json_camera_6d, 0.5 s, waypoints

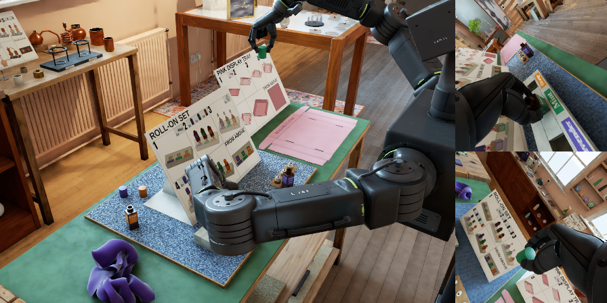R 104 -307 1221, 0 85 52, -99 -6 11, 18, tips 13 23 104, 20 54 105, 5 54 104, -9 36 47, -18 35 42. L 4 162 1154, 0 85 52, -55 44 -71, 18, tips 13 -18 105, 12 -59 106, 5 -38 53, -9 -36 47, -18 -35 43. Base. Camera 1678, 0 -85 -52
{"right": {"position": [0.104, -0.307, 1.221], "rotation": [-0.126, 0.521, -0.844, -0.992, -0.065, 0.108], "gripper": 0.018, "thumb": [0.013, 0.023, 0.104], "index": [0.020, 0.054, 0.105], "middle": [0.005, 0.054, 0.104], "ring": [-0.009, 0.036, 0.047], "little": [-0.018, 0.035, 0.042]}, "left": {"position": [0.004, 0.162, 1.154], "rotation": [0.835, 0.286, -0.471, -0.551, 0.436, -0.712], "gripper": 0.018, "thumb": [0.013, -0.018, 0.105], "index": [0.012, -0.059, 0.106], "middle": [0.005, -0.038, 0.053], "ring": [-0.009, -0.036, 0.047], "little": [-0.018, -0.035, 0.043]}, "base": [0.000, 0.000, 0.000]}

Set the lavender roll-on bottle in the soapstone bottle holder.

{"right": {"position": [0.104, -0.307, 1.221], "rotation": [-0.126, 0.520, -0.845, -0.992, -0.065, 0.108], "gripper": 0.003, "thumb": [0.014, 0.037, 0.100], "index": [0.019, 0.046, 0.102], "middle": [0.005, 0.049, 0.103], "ring": [-0.009, 0.036, 0.047], "little": [-0.018, 0.035, 0.042]}, "left": {"position": [0.006, 0.140, 1.144], "rotation": [0.844, 0.277, -0.459, -0.536, 0.441, -0.719], "gripper": 0.026, "thumb": [0.013, -0.013, 0.105], "index": [0.013, -0.066, 0.106], "middle": [0.005, -0.037, 0.061], "ring": [-0.009, -0.034, 0.054], "little": [-0.018, -0.033, 0.048]}, "base": [0.000, 0.000, 0.000]}
